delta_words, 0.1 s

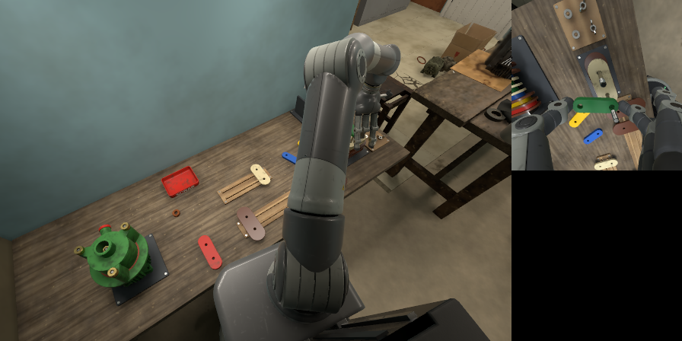R 395 691 701, 1 100 -3, 17 -3 -98, 77, tips 0 -52 176, 30 102 174, 0 48 178, -30 105 172. Base. Head -23 55. Camera 853, 0 82 57, 100 0 0

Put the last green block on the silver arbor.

R up 20 tipaway 0 close 15t500510499i500499500m500485499r500503498 B500500500
